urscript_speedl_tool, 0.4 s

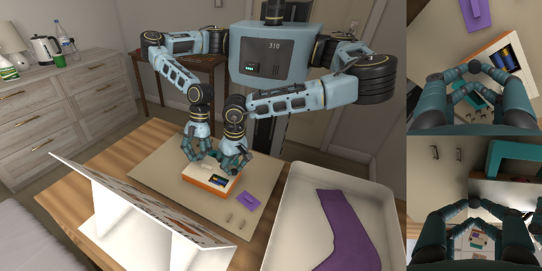R -51 490 545, -14 95 -28, 89 0 -45, 18, tips 19 -17 130, 19 17 131, -19 6 127, -19 -5 127. L 74 498 498, -1 100 3, -92 0 -39, 18, tips 19 18 130, 19 -17 131, -19 -6 127, -19 5 127. Base. Camera 563, -3 59 81, 100 4 0

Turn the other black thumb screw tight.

speedl(in_tool([0.000, 0.000, 0.000, 0.00, 0.00, 0.00]), a=5) # right
rq_move(248) # right
set_thumb([0.000, 0.000, 0.000]) # right
set_index([0.000, 0.000, 0.000]) # right
set_middle([0.000, 0.000, 0.000]) # right
set_ring([0.000, 0.000, 0.000]) # right
speedl(in_tool([-0.001, -0.005, 0.000, 0.01, -0.01, 0.35]), a=5) # left
rq_move(248) # left
set_thumb([0.000, 0.000, 0.000]) # left
set_index([0.000, 0.000, 0.000]) # left
set_middle([0.000, 0.000, 0.000]) # left
set_ring([0.000, 0.000, 0.000]) # left
set_base([0.000, 0.000, 0.000])
